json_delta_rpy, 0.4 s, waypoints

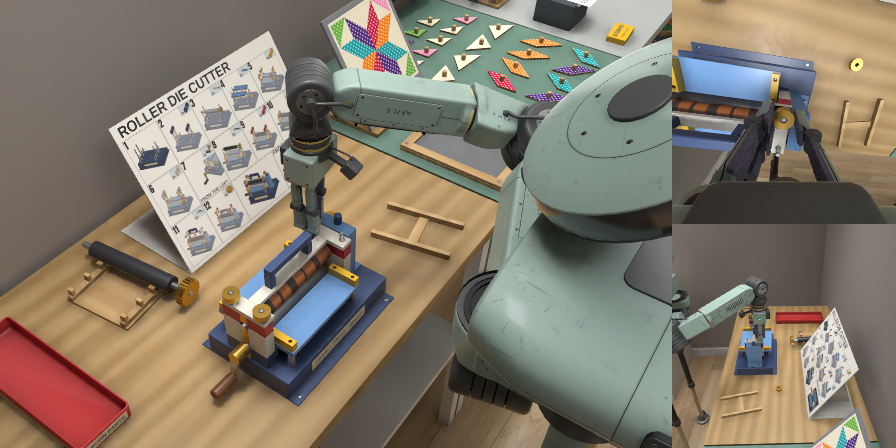R 622 -122 178, 0 0 -100, 14 -99 0, 25. Base. Camera 59 607 1022, 42 -60 -68, -81 -58 1

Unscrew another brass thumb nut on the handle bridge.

{"arm": {"position": {"x": -0.6, "y": 0.8, "z": 0.0}, "rotation": {"roll": 0.0, "pitch": 0.0, "yaw": 0.1}, "grip": 0.33}, "base": {"forward": -0.1, "left": -0.2, "turn_left": 0.0}}
